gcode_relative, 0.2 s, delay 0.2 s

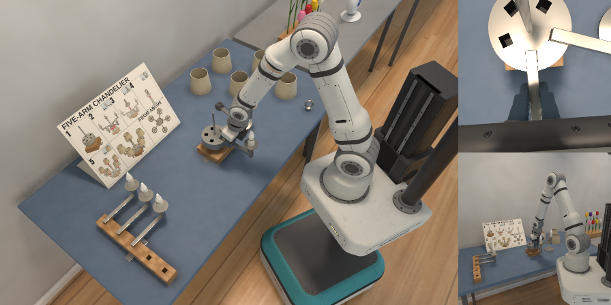R 318 -349 107, 10 -19 -98, -89 -46 0, 14. Base. Camera 676 426 1157, -25 -56 -79, -90 43 -2

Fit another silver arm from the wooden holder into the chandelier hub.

G91 G1 X0.0 Y0.0 Z0.0 A0.0 B0.0 C0.0 S41.6
